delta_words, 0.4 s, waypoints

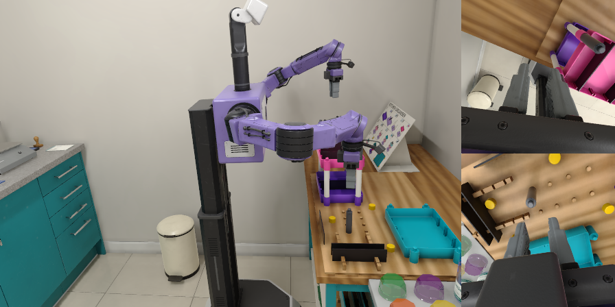R 369 530 1090, -1 100 0, 34 0 94, 28. L 467 332 1650, 0 100 -1, 9 -1 -100, 25. Base. Camera 1550, -3 33 94, 100 9 0

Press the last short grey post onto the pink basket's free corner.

R left 7 down 69 near 12 tipaway 0 L away 1 tipaway 0 B500500500
